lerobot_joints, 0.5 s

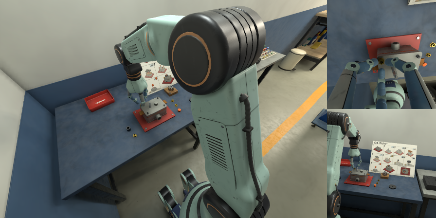R joints -4 14 90 -3 67 131, 474 28 108, -4 -3 -100, -59 -81 5, 20, tips 0 -18 146, 16 9 146, -15 9 146. Torso joints 157. Camera 47 168 554, 55 -36 -76, -55 -84 0
{"j1.pos": -4.3, "j2.pos": 14.3, "j3.pos": 90.1, "j4.pos": -2.6, "j5.pos": 66.9, "j6.pos": 131.3, "grip.pos": 14, "thumb_x.pos": 0.0, "thumb_y.pos": -17.9, "thumb_z.pos": 146.5, "index_x.pos": 15.5, "index_y.pos": 9.2, "index_z.pos": 146.3, "middle_x.pos": -15.3, "middle_y.pos": 8.7, "middle_z.pos": 146.0, "t1.pos": 157.0}

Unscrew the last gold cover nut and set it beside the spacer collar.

{"j1.pos": -4.4, "j2.pos": 15.1, "j3.pos": 91.4, "j4.pos": -2.8, "j5.pos": 64.8, "j6.pos": 168.1, "grip.pos": 14, "thumb_x.pos": 0.0, "thumb_y.pos": -17.7, "thumb_z.pos": 146.2, "index_x.pos": 15.3, "index_y.pos": 9.2, "index_z.pos": 146.1, "middle_x.pos": -15.2, "middle_y.pos": 8.7, "middle_z.pos": 145.9, "t1.pos": 157.0}
